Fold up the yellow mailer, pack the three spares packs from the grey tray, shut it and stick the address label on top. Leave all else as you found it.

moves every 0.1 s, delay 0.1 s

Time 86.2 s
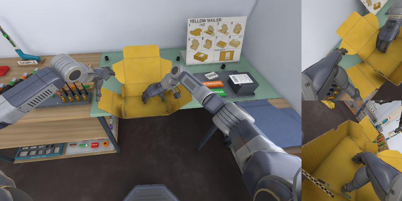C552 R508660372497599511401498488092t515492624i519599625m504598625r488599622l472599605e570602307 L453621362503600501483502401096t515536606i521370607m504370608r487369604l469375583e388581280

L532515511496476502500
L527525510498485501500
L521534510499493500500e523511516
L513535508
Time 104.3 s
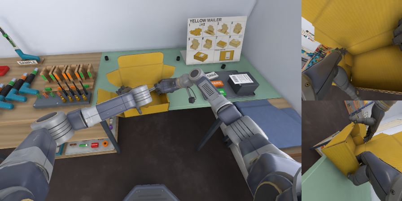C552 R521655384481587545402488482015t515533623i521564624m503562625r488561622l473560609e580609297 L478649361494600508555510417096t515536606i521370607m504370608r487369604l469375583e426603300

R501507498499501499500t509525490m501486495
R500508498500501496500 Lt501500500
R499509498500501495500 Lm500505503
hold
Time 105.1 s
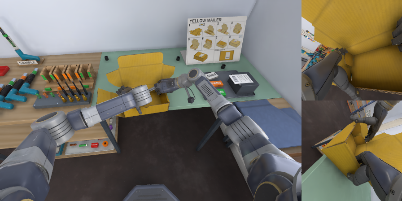C552 R520655384484587546402491482015t515532623i521563624m504561625r488560622l473560609e580609297 L478649361494600508555510417096t515536606i521370607m504370608r487369604l469375583e426603300

R503508498498500502500 Lm499505503
hold
hold
hold
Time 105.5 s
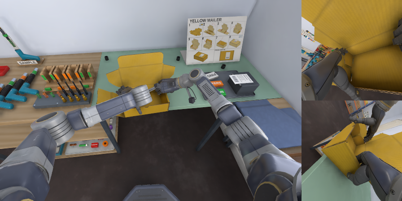C552 R521655384481587546402488482014t515533623i521563624m504561625r488560622l473560609e580610297 L478649361494600508555510417096t515536606i521370607m503370608r487369604l469375583e426603300

R500508498499501497500
R499509499500501494500
R500509498499501497500 Lm501505503
hold
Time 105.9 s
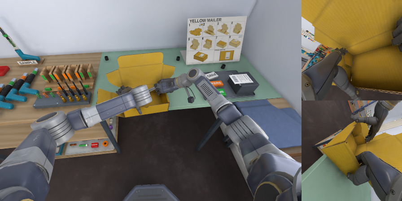C552 R520655384485587547402493482014t516533623i521563624m504561625r488559621l473560609e580609297 L478649361494600508555510417096t515536606i521370607m503370608r487369604l469375583e426603300

R501509499498501502500t509526489i500489497m501487494
R502508499498501503500
R502508498498501503500
R502508499498501502500
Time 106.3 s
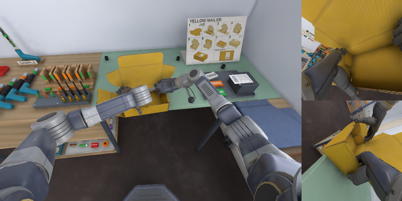C552 R521655384482587546402490482013t516533623i521562624m504561625r488560621l473560609e580609297 L478649361494599508555510417096t515536606i521370607m504370608r487369604l469375583e426603300

hold
Lm501505502
Rt509525489r500493497
R501507498
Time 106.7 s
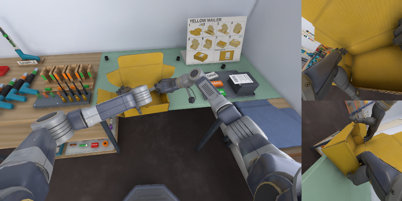C552 R521655384481587546402489482013t516533622i521562624m504561625r488560621l473560609e580609297 L478649361494599508555510417096t515536606i521370607m504370608r487369604l469375583e426603300

hold
hold
hold
Rt507518493i499493498m500490496r501495498 Lm500504503
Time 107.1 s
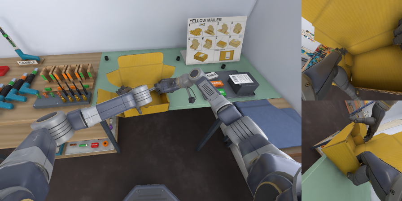C552 R521655384482587546402489482012t516534622i521561624m504560624r487559621l473560609e580610297 L478649361494600508555510417096t515536606i521370607m504370608r487369604l469375583e426603300

Rt502506498i500498499m500497499r500498499
Rt500499500i500501500m500501500r500501500l500501500
Rt501498500i500502500m501502500r500502500l500503500
Rt501497500i500503500m500503500r500503500l500504500
Rt501496500i500504500m500503500r500504500l500505500
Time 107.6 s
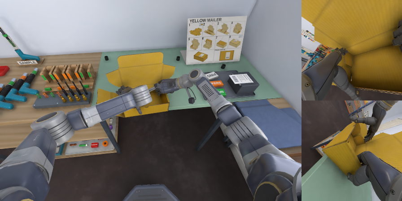C552 R521656384482587545402489483017t515531622i521563624m504563625r487562621l473561609e580610296 L478649361494599508555510417096t515536606i521370607m504370608r487369604l469375583e426603299

Rt500493501i500508501m500508500r500506500l500510500 Lt500500499
R500499499500500501500i500506501r500508500l500509500
Rt499496501m500505500 Lm500504502
Rt500498501i500501500 Lt500499501
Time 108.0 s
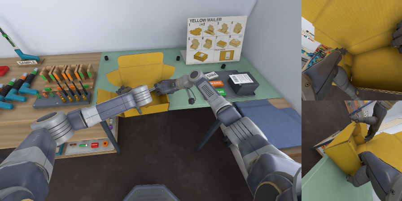C552 R521657383481587545402488483031t515525623i521571625m504570625r487568621l472571609e580610296 L478649361494599508555510417096t515537605i521370607m504370608r487369604l469375583e426603299

R500500500m500500501l500501500
hold
Rm500499500 Lt500499501m500504503
Ri500498500
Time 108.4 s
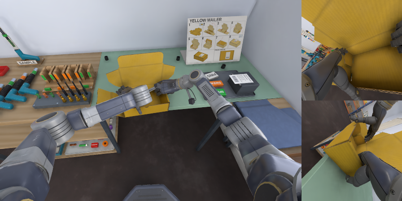C552 R521657383481587545402487483034t515523624i521573625m504572626r487571621l472573609e579610296 L478649361494600508555510417096t515536606i521370607m504370608r487369604l469375583e426603299

hold
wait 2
Ri501498500
R501500499
hold
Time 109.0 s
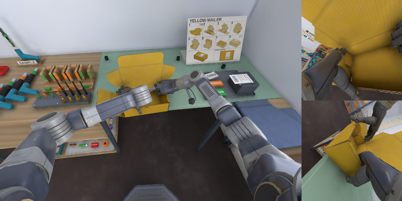C552 R521657383481587545402488483034t515523624i521572625m504571625r487571621l472573609e579610296 L478649361494600508555510417096t515536606i521370607m504369608r487369604l469375583e426603299

Ri500498500
hold
Ri499498500
R499500499499500499500
R498500499496500497500
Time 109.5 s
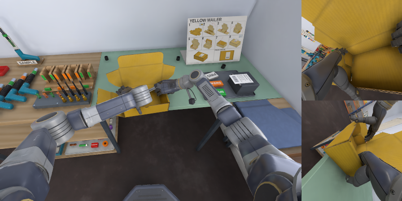C552 R521657383481587545402488483033t515523624i521572626m504571625r487571621l472573609e580610296 L478649361494599508555510417096t515536606i521370607m504369608r487369604l469375583e426603299

R497500499494500495500i500498499 Lm501504502
R496500498492499494500
R496500498492499494500
R496500499492499494500
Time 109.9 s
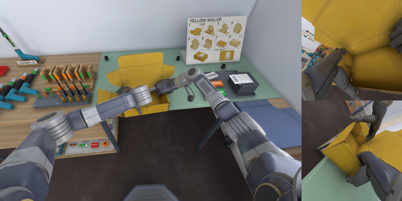C552 R520657383486592537402492483033t515523624i521571625m504571625r487571621l472573609e577606300 L478649361494600508555510417096t515536606i521370607m504370608r487369604l469375583e426603299

R496500499492500494500 Lt500500501
hold
R499500499499500499500
Ri500500501 Lt500500499
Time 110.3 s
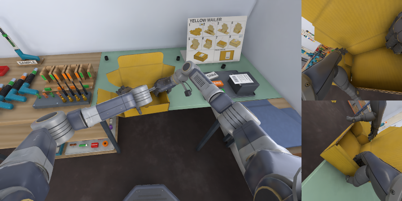C552 R519658382493596527401498483033t515523624i521570625m504571625r487571621l473573609e573601305 L478649361494600508555510417096t515536607i521370607m504370608r487369604l469375583e426603299

hold
Rt500503500i500501500m500496500r500496500l500496500 Lt501500499
R499500499500500501500t500504500m500495500l500495500 Lm500504503
R499501498500500502500t500501500m500495500r500496500l500495500
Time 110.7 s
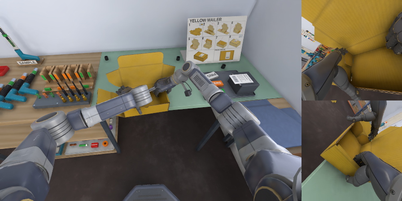C552 R519658382493596527401498483032t515524624i521571626m504569625r487569621l473571609e573601305 L478649361494600508555510417096t515537605i521370607m504370608r487369604l469375583e426603299

Rt500506499i500495499m500499499r500496500l500496500
R500500499t502520495i500488498m500497499
Rt504532488i500483495m501494497
R500499499t504532487i499485495m501493497
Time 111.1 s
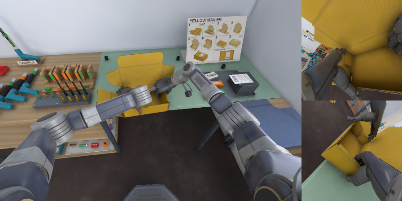C552 R519658382492596527401496483021t515529623i521565624m504566625r487565621l473567609e573602305 L478649361494599508555510417096t515537605i521370607m504369608r487369604l469375583e426603299

Rt503529488i499484495m500492498r500498500l500498500
R500498499t503526489i499484495r500497500l500497500 Lt500500501
Ri500483495m500492498r500496500l500497500 Lm501505503
R500498499t504525490i500484495m501492498r500496500l500497500
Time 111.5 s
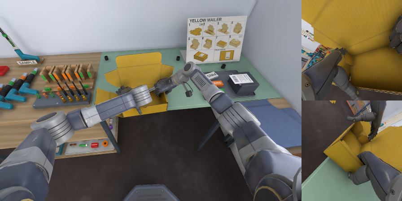C552 R520658382492596527401496483010t515537622i521562624m504562624r487563621l473564609e573602304 L478649361494600508555510417096t515537606i521370607m504369608r487369604l469375583e426603299

R500498499500500501500t504524490i499485495m501493498l499496500
R500498499499500502500t503523490m500494498r500497500l499495500 Lt500499500m501506503
R501498499499500503500t503524489i499485494m500492497r501495498
R502498500500500503500t504524489 Lt501499499m501506502
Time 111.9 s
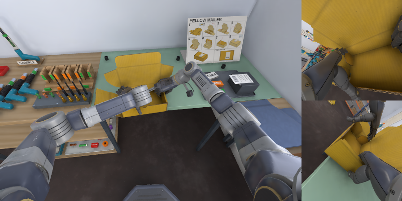C552 R520658382490596526402494483004t515540622i520558624m504559623r487560622l473560609e573602304 L478649361494600508555510417096t514537606i521370607m504369608r487369604l469375583e426603299

R502498500500500503500l500497499
R502498500499500503500 Lt501500500
R503498500499501502500 Lm500506503
R502498500500501502500
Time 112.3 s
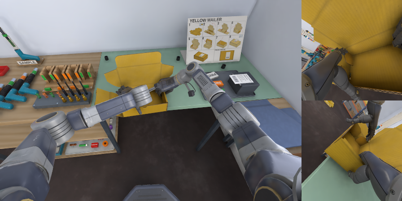C552 R521658382485596525402490482004t515540622i521558624m504559624r488559621l474560609e573602305 L478649361494600508555510417096t515537605i521370607m505370608r487369604l469375583e426603299

R502498499500501502500 Lt501500500m499505503
hold
hold
hold
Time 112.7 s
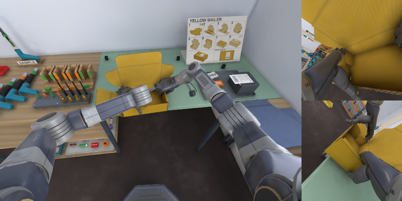C552 R522658382484595525402488483004t515540622i521558624m504559624r488559621l474560609e574602304 L478649361494600508555510417096t516537605i521370607m504370608r487369604l469375583e426603299

Ri499485495m500491496l499497499
Lt499500500
R499498499
Lm500505504
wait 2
Lt500500501
R501500499505501500500t504519493i499490496m501493497r500497499l498498500
R501502498515501500500t503515495i499492497m501494497r500498499e519517481 Lm501505503
